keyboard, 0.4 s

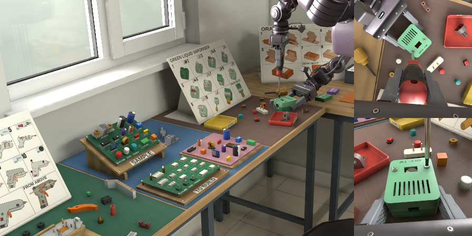R 441 721 1984, -81 45 -38, -42 1 91, 66. L 405 532 1993, -1 100 -1, -48 -1 -88, 31. Base. Camera 1478, -2 36 93, 100 6 0

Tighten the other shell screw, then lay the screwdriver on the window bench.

R> x10 L> a1 r5 w1 q35 x10
